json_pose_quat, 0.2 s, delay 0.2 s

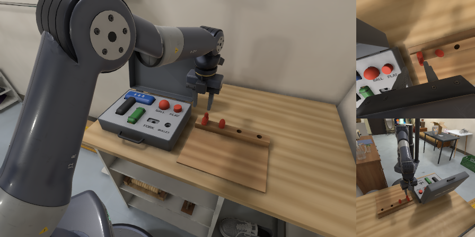R 582 239 116, -1 1 -100, 64 -77 -1, 42. Camera 279 -179 517, 32 66 -67, 89 -46 -3
{"arm": {"position": [0.582, 0.239, 0.116], "rotation": [0.006, -0.940, -0.341, 0.001], "gripper": 0.042}}

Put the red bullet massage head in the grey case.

{"arm": {"position": [0.628, 0.182, 0.115], "rotation": [0.004, -0.940, -0.340, 0.000]}}
